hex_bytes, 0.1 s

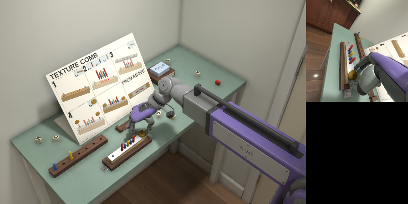R -46 972 887, 0 100 1, -99 0 -17, 31, tips 14 25 122, 23 73 123, 6 70 122, -8 29 71, -18 30 63. Base. Camera 1030, 0 68 74, 100 0 0

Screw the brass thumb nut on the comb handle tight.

800800800800800800B388008008008037EA7FC8008008007FB80380D7FF80381A800800800
